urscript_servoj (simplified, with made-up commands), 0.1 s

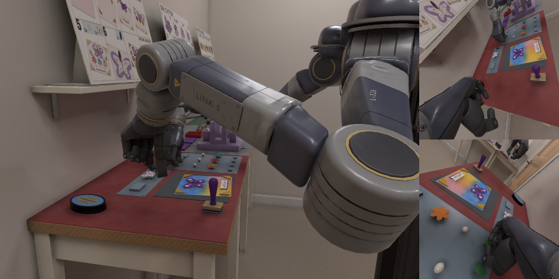R joints 33 59 -50 50 77 -92 -84, 566 -214 826, 0 0 -100, 1 100 0, 2, tips 17 34 106, 19 57 107, 6 44 72, -10 41 64, -21 39 58. L joints 68 68 -72 103 85 -76 -21, 467 233 948, 0 0 -100, -65 76 0, 12, tips 18 -28 107, 17 -67 108, 6 -43 74, -10 -40 66, -22 -39 59. Torso joints 541. Base. Camera 255 761 1144, 19 -96 -22, -98 -20 1
right: servoj([0.5684, 1.0224, -0.8654, 0.8743, 1.3508, -1.6025, -1.4650])
right: rq_move(250)
right: set_thumb([0.017, 0.034, 0.106])
right: set_index([0.019, 0.057, 0.107])
right: set_middle([0.006, 0.044, 0.072])
right: set_ring([-0.010, 0.041, 0.064])
right: set_little([-0.021, 0.039, 0.058])
left: servoj([1.1942, 1.1878, -1.2607, 1.7924, 1.4794, -1.3338, -0.3751])
left: rq_move(222)
left: set_thumb([0.018, -0.028, 0.107])
left: set_index([0.017, -0.067, 0.108])
left: set_middle([0.006, -0.043, 0.074])
left: set_ring([-0.010, -0.040, 0.066])
left: set_little([-0.022, -0.039, 0.059])
set_torso([0.541])
set_base([0.000, 0.000, 0.0000])

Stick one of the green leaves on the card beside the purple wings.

right: servoj([0.5691, 1.0242, -0.8641, 0.8787, 1.3516, -1.6063, -1.4604])
right: rq_move(254)
right: set_thumb([0.018, 0.036, 0.105])
right: set_index([0.020, 0.053, 0.106])
right: set_middle([0.006, 0.044, 0.069])
right: set_ring([-0.010, 0.041, 0.061])
right: set_little([-0.021, 0.039, 0.055])
set_base([0.000, 0.000, 0.0001])
